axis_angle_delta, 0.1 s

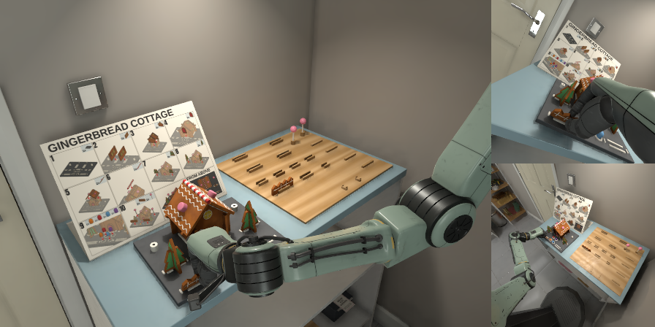R 300 582 41, 33 9 -94, 94 11 34, 0, tips 19 45 148, 22 66 150, 8 55 76, -13 52 68. Camera -253 689 631, 80 -32 -50, -39 -92 -4

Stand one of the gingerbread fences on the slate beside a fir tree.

position: 0.4 0.1 -0.1; rotation: -0.27 0.96 0.00 7.1; thumb: 0.1 0.8 -0.3; index: 0.1 -0.8 -0.3; middle: 0.0 -0.1 0.0; ring: 0.0 0.0 0.0
